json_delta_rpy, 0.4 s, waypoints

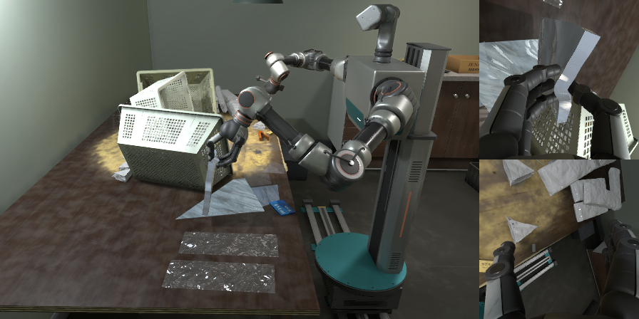R 460 -498 929, 21 -66 -72, -26 -75 61, 126, tips 0 -75 145, 23 74 147, 0 74 147, -23 74 147. L 669 376 941, 51 6 -86, 85 11 51, 14, tips 0 19 144, 23 -7 145, 0 -13 145, -23 -5 144. Base. Camera 586 1458 1429, 1 -91 -41, -100 -1 1

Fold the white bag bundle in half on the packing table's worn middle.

{"right": {"position": {"x": -0.3, "y": -0.4, "z": -0.3}, "thumb": {"thumb_x": 0.0, "thumb_y": 0.1, "thumb_z": 0.0}, "index": {"index_x": 0.0, "index_y": -0.1, "index_z": 0.0}, "middle": {"middle_x": 0.0, "middle_y": -0.1, "middle_z": 0.0}, "ring": {"ring_x": 0.0, "ring_y": -0.1, "ring_z": 0.0}}, "left": {"position": {"x": -0.7, "y": -0.3, "z": 1.6}, "rotation": {"roll": 0.1, "pitch": -0.3, "yaw": 0.0}, "grip": 0.00, "thumb": {"thumb_x": 0.0, "thumb_y": -28.4, "thumb_z": -15.0}, "index": {"index_x": 0.0, "index_y": 12.5, "index_z": -5.9}, "middle": {"middle_x": 0.0, "middle_y": 17.7, "middle_z": -6.7}, "ring": {"ring_x": 0.0, "ring_y": 10.0, "ring_z": -5.0}}}
